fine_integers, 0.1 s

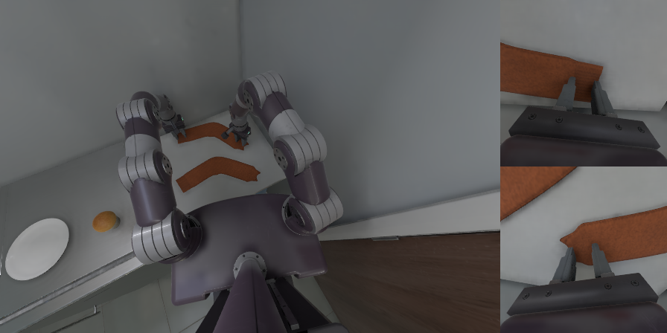R 495 -51 188, 0 0 -100, 72 69 1, 32. L 592 260 181, -1 0 -100, -19 98 0, 32. Base. Camera 4 -10 920, 42 -8 -91, -18 -98 0
49470,-5146,18840,12262,28902,85,3200,59218,26024,18145,2935,-31205,-29,3187,0,0,0

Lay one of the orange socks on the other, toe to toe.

49366,-5302,17550,12252,28891,102,3200,58935,26007,17621,2918,-31197,-70,3189,0,-6,-1
